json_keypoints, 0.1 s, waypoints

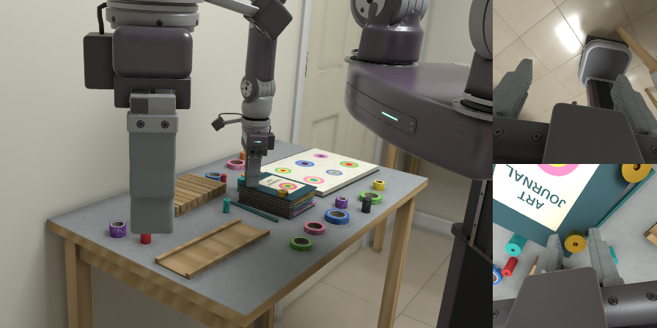R 228 -462 68, 0 0 -100, 3 100 0, 33. L 466 338 361, 0 0 -100, 0 -100 0, 94. Base. Camera 467 727 515, -17 -93 -32, -98 16 6
{"right": {"points": [228.4, -461.7, 187.9, 227.5, -487.8, 67.9, 229.0, -435.3, 67.9]}, "left": {"points": [466.0, 337.7, 481.2, 465.7, 280.7, 361.2, 465.7, 394.7, 361.3]}, "base": [0.0, 0.0, 0.000]}

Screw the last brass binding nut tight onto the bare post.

{"right": {"points": [227.8, -462.5, 187.6, 239.6, -484.9, 67.4, 216.0, -437.9, 67.8]}, "left": {"points": [466.1, 338.4, 481.0, 466.0, 281.3, 361.0, 466.0, 395.3, 360.9]}, "base": [-0.1, -0.3, 0.000]}
